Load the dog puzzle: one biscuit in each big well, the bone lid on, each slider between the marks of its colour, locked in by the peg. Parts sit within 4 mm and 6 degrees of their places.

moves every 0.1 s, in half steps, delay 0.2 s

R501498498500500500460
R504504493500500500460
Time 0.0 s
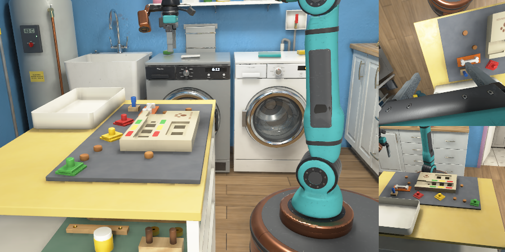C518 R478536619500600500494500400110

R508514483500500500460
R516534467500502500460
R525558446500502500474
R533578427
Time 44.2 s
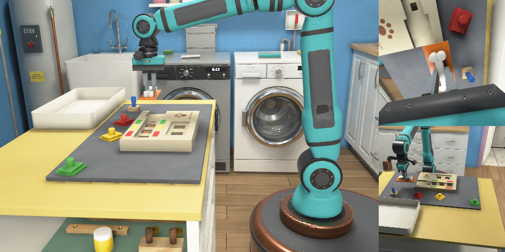C518 R460569574500600500400500508015

R561498354498502501500
R563498353
R561498354
R561498354
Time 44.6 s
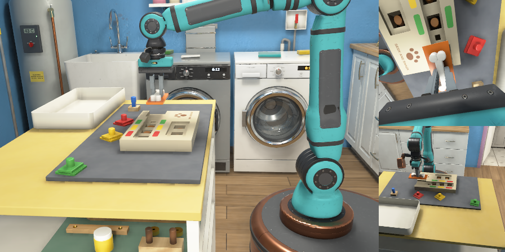C518 R469568552500600501400500508015

R561502354
R560510358500502500500
R557526369
R549544386
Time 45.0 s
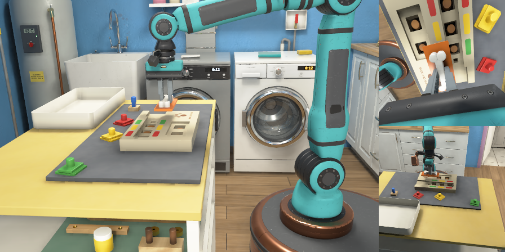C518 R478568531500600501400500509015

R535552421
R520548451498500499500
R511534479
hold
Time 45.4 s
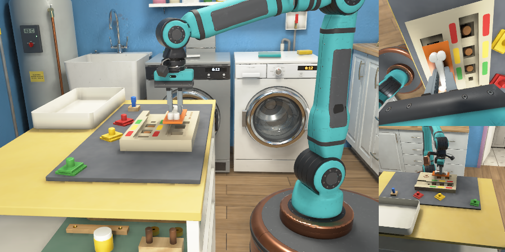C518 R485573512499600501400499510015

hold
hold
hold
hold
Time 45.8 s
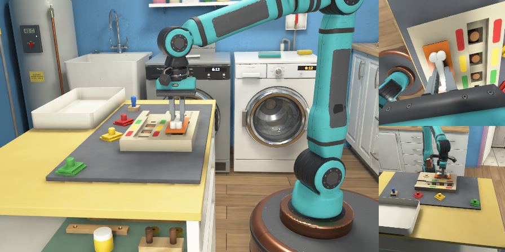C518 R486578510500600500400500510015

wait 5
R501504502
R501510502
R501516504
R502518501
R502514501
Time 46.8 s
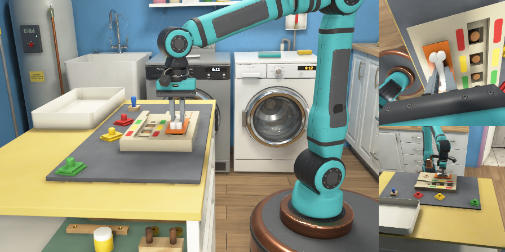C518 R486579510500600500400500510015

hold
hold
hold
R502500501500500500519
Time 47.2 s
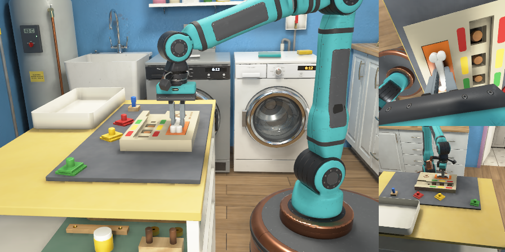C518 R486581510500600500400500510015

hold
hold
hold
R502488501
R502474499
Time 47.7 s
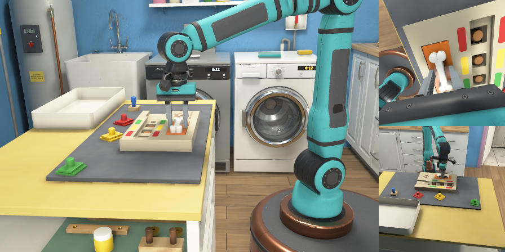C518 R486581510500600500400500510034

R497460505500498500500
R490452511500494500500
R474454526500484500500
R453462543500472500500
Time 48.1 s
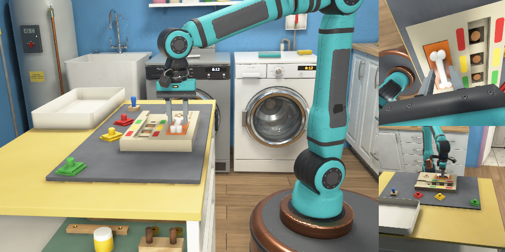C518 R486578510500600500400500509034

R433472561500462500500
R418482573500454500500
R413488579501450502500
R410494582501448502500
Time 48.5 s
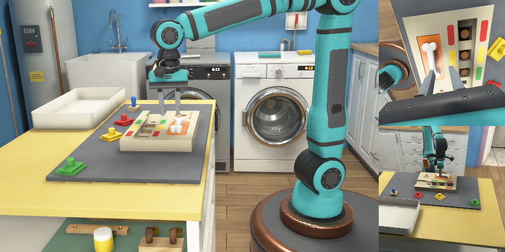C518 R479573516500600500400500496034

R410496584501446502500
R408496584501446502500
R408498584500446500500
R408498584500446500500
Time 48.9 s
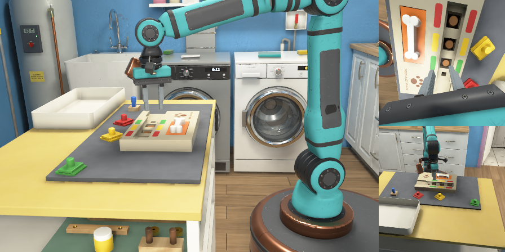C518 R465572528500600500405500469034

R408500582500448500500
R408504582501448502500
R415512576501452502500
R425520569501456502500
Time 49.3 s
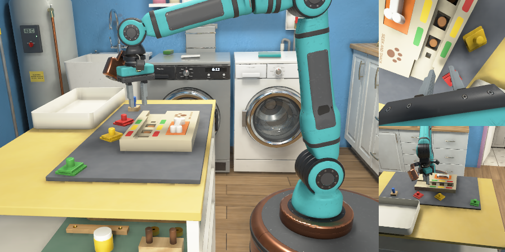C518 R451572540501600500417500444034

R442524555501466502500
R462528537501476502500
R479524522
hold
